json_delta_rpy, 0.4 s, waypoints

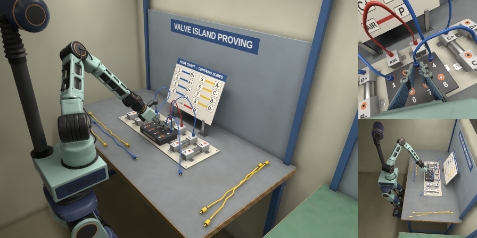R 578 166 76, 66 -12 -74, -20 -98 -2, 16. Base. Camera -257 -981 899, 56 67 -48, 77 -63 2

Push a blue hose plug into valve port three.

{"arm": {"position": {"x": -1.0, "y": -1.1, "z": -14.8}, "rotation": {"roll": 0.4, "pitch": 1.0, "yaw": 0.0}, "grip": 0.00}}
